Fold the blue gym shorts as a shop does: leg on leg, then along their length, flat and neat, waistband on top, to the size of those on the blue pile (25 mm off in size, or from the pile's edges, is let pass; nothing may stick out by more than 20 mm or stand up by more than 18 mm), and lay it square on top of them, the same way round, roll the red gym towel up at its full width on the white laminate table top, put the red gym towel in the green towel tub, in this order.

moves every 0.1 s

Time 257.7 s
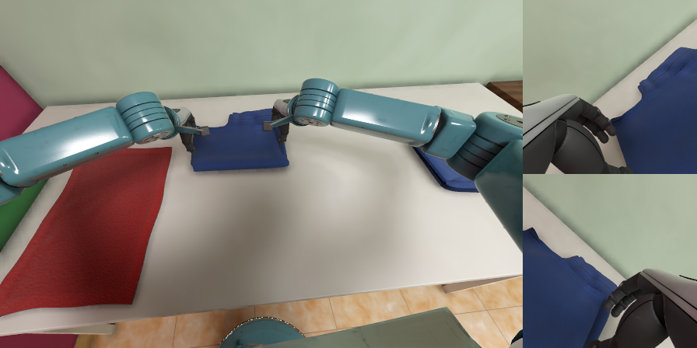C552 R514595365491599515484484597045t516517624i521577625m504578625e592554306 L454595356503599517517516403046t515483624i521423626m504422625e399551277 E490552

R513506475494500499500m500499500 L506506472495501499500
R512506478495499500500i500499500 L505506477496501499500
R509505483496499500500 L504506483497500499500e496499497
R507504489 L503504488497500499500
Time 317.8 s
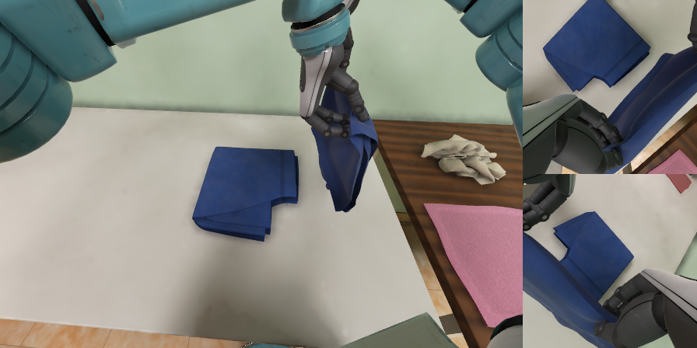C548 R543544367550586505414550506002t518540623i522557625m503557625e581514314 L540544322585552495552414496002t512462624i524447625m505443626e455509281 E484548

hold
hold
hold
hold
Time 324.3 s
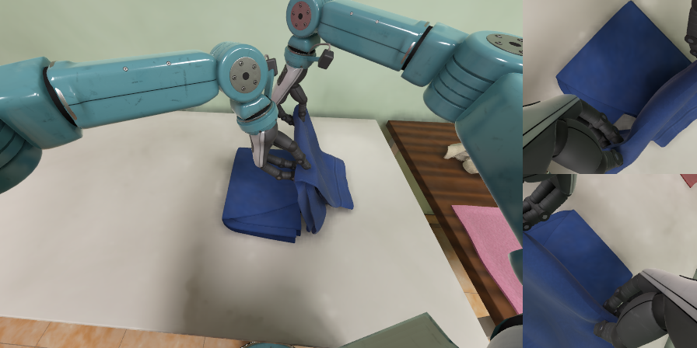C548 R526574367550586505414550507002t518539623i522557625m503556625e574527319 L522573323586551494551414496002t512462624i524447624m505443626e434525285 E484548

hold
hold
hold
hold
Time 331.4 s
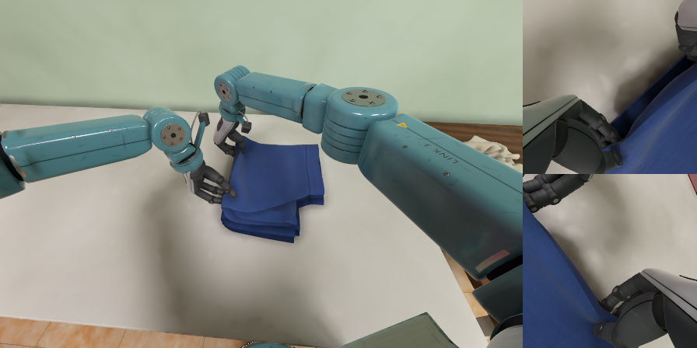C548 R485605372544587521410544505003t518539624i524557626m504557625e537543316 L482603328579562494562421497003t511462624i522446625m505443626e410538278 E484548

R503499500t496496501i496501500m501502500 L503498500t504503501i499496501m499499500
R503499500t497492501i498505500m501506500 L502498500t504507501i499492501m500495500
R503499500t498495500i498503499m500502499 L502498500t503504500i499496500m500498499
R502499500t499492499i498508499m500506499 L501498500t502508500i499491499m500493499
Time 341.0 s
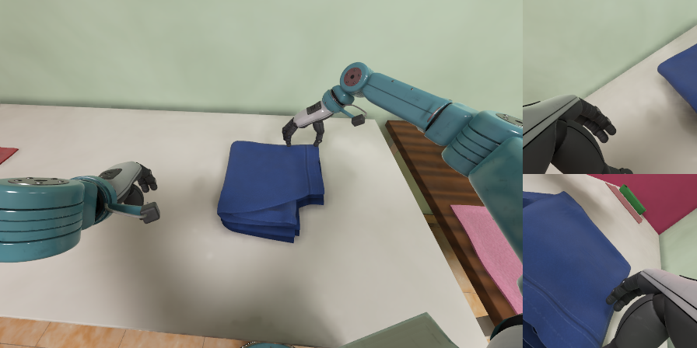C548 R534601376501600508400500508069t515505624i521589625m504589625e592550312 L445585311502598518527517405049t515485624i521421625m504421626e386515254 E484548

R500503500
R499506500500500501500
R499508500
R500508500499500501500
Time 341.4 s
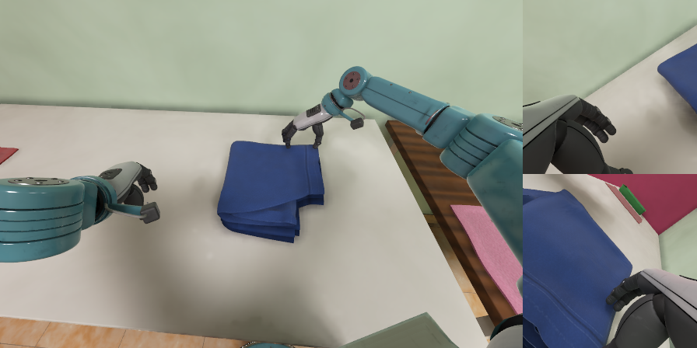C548 R534603376500600508400499508069t515505624i521589625m504589625e592552312 L445585311502598518527517405049t515485624i521421625m504421626e386515254 E484548

R500507500
R499507501
R499507501500500501500
R500507500
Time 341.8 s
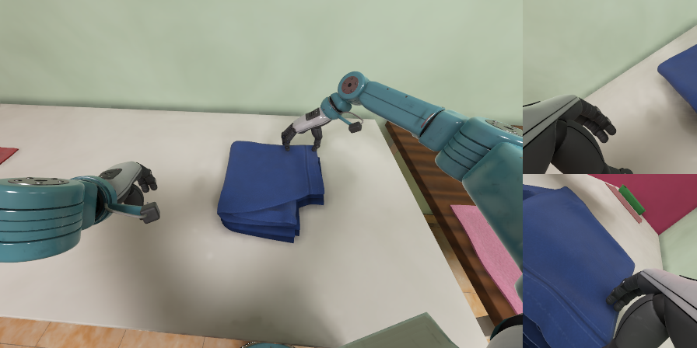C548 R533606377499600507400498508069t515505624i521589625m504589625e591553312 L445585311502598518527517405049t515485624i521421625m504421626e386515254 E484548

hold
R500502500
hold
Ri500501500
hold
R500501500
R500502500
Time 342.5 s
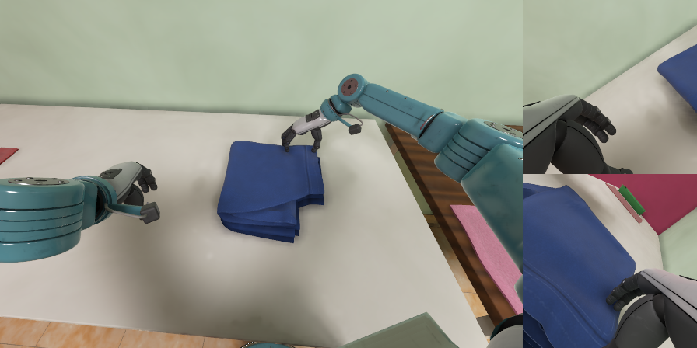C548 R533607377499600507400498508069t515505624i521589625m504589625e590554312 L445585311502598518527517405049t515485624i521421625m504421626e386515254 E484548

hold
R500502500
hold
R500502500
Rt500499500
R500503500
Rt501499500
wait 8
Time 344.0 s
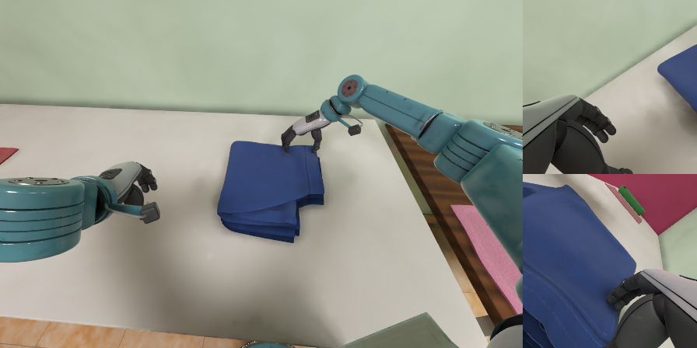C548 R533608377498600507400498508070t515504624i521589625m504589625e590554312 L445585311502598518527517405049t515485624i521421625m504421626e386515254 E484548

R500497500
R500494500500500499500
R500491500
R500490500500500499500
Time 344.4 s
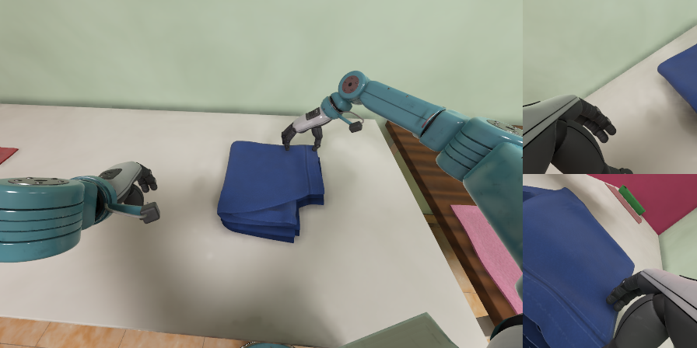C548 R533605376499600508400498508070t516504624i521589625m504589625e591553312 L445585311502598518527517405049t515485624i521421625m504421626e386515254 E484548

R501489500500500498500
R500489499
R500489499501500499500
R500490500t499500500
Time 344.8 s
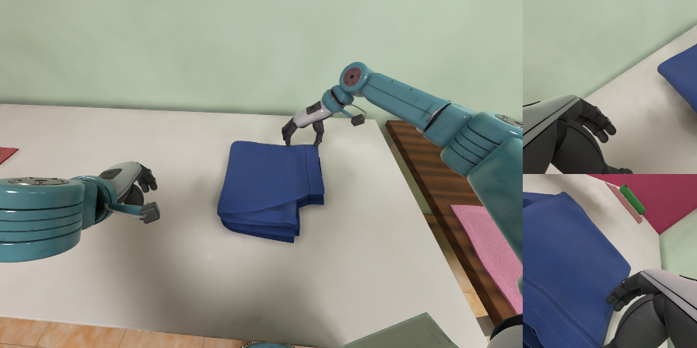C548 R534600376501600508400500507070t516504624i521589625m504589625e592551312 L445585311502598518527517405049t515485624i521421625m504421626e386515254 E484548

R500494500
hold
hold
R503500502t500503500i500497500m500497500
R506501503499501500500m500499500
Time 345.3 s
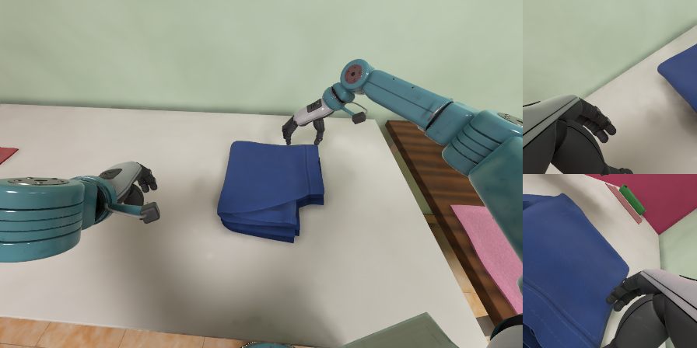C548 R534599376501600508400500507069t515505624i521589625m504589625e592550312 L445585311502598518527517405049t515485624i521421625m504421626e386515254 E484548

R507501504t501514500i500491500m500495499
R507502504499500500500t500504500i500496500m500496500
R507503503t500504500i500495500m500491500
R506503503499500500500t500505500i500493500
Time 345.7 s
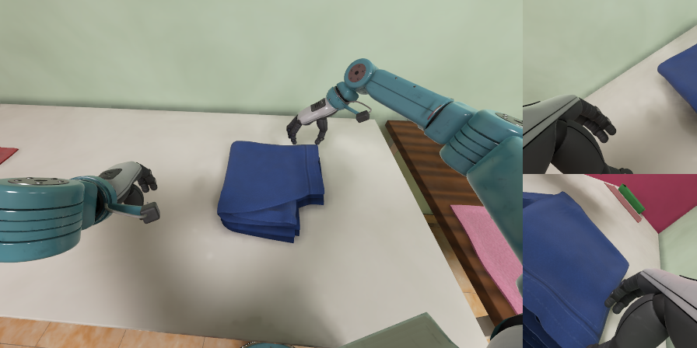C548 R537600378501600507400500508055t515512625i521582625m504583625e591550312 L445585311502598518527517405049t515485624i521421625m504421626e386515254 E484548

R505503503t500510500i500489500m500490500
R504503502499500500500t500506500i500496500m500498500
R505504501t501516497i500490498m500494499
R504505501t500501500i500496500m500496500
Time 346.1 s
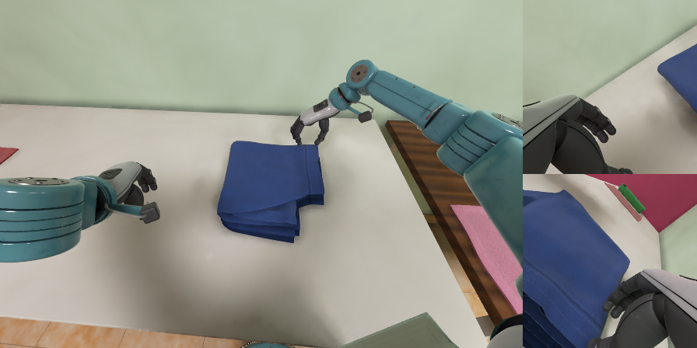C548 R539601379501600506400500508036t516523624i521573625m504575625e590551313 L445585311502598518527517405049t515485624i521421625m504421626e386515254 E484548

R504506501t499502500i500496500m500495500
R503506501t499500501i500498501m500496500
R503507500i500496500m500495500
R502508500t500504500i500496500m500495500
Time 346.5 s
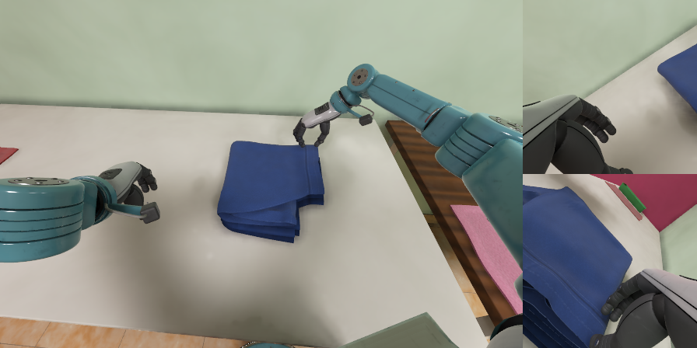C548 R540604379501600506400500508028t515526624i521567625m504569625e590552312 L445585311502598518527517405049t515485624i521421625m504421626e386515254 E484548

R502509501t500504500i500495500m500496500
R501509501t500504500m500495500
R501506500t500506499i500497499m500498500
Rt502518494i500489496m500494498
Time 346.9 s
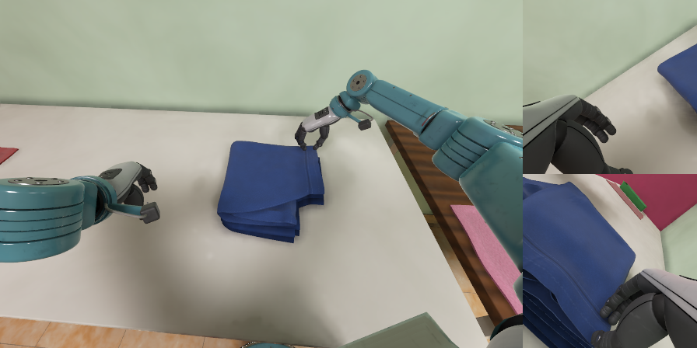C548 R541607379501600506400500508018t515530624i521563625m504564625e590553312 L445585311502598518527517405049t515485624i521421625m504421626e386515254 E484548

Rt503527489i499482493m500491496
Rt502519493i499487496m500493498
Rt500506498i500495499
Rt499485505i501508503m500506503
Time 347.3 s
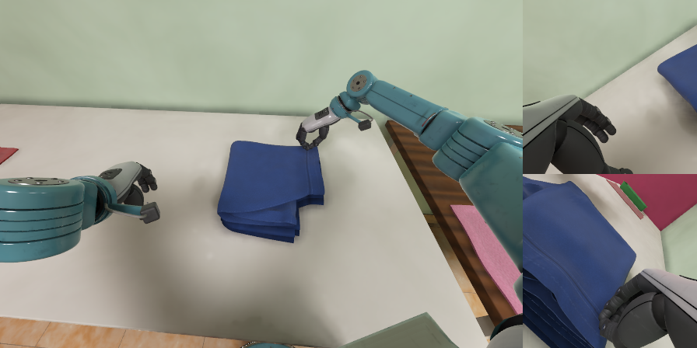C548 R541607379501600506400501508000t516546619i521555623m504556623e590553312 L445585311502598518527517405049t515485624i521421625m504421626e386515254 E484548

Ri501510503
Ri500510503
Ri500507502
R499502500t500498501i500505501
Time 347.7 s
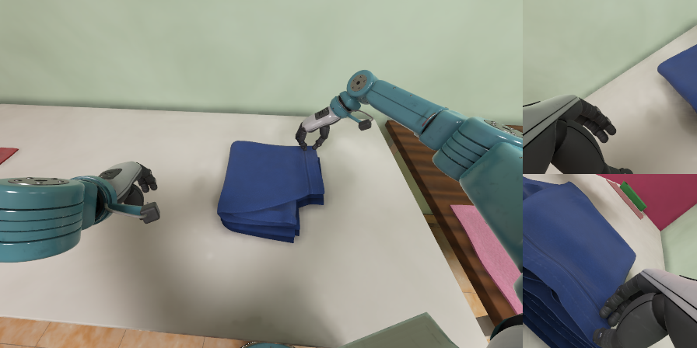C548 R541607379501600506400501508016t515532624i521563626m504562625e590553312 L445585311502598518527517405049t515485624i521421625m504421626e386515254 E484548

R500500500
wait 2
Ri500502500
Ri500501500
hold
Ri500500501
R499499500t500498500i500502500m500502500
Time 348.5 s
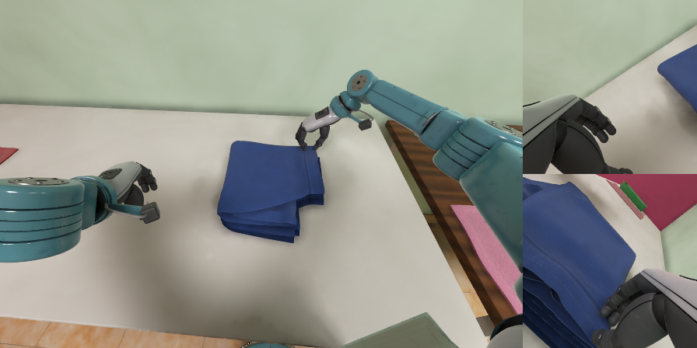C548 R541607379501600506400501508017t515531625i521564626m504562625e590553312 L445585311502598518527517405049t515485624i521421625m504421626e386515254 E484548

R497493499i500502500
R495488498t500497500i500504500m500504500
R495486497
R494486496500501501500t500497500i500502500m500503500
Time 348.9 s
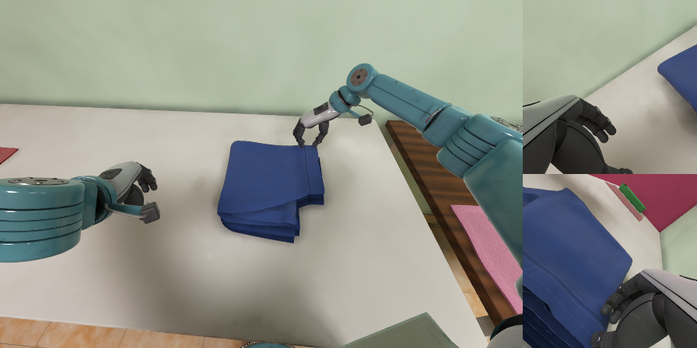C548 R539602378501600506400500508024t515528625i521568626m504566625e591552312 L445585311502598518527517405049t515485624i521421625m504421626e386515254 E484548

R493486496501502501500t500496500i500501500m500503500
R492487495502502500500
R492488494502503500500t500496500i500503500m500504500
R492488493502503500500
